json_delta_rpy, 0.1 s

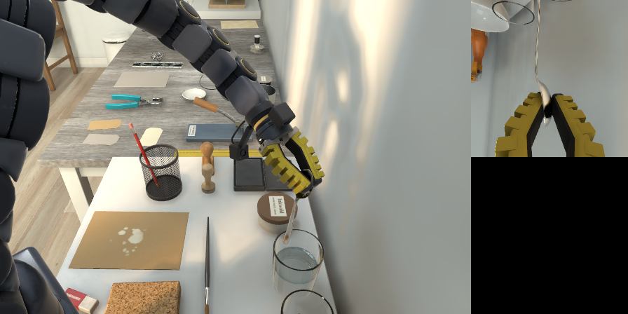R 355 -81 234, -11 -86 -49, 99 -14 1, 1. Camera 43 -258 530, 57 56 -60, 70 -71 0

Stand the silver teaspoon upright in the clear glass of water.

{"arm": {"position": {"x": 2.0, "y": -0.7, "z": -3.0}, "rotation": {"roll": -0.8, "pitch": -1.1, "yaw": -0.5}, "grip": 0.00}}
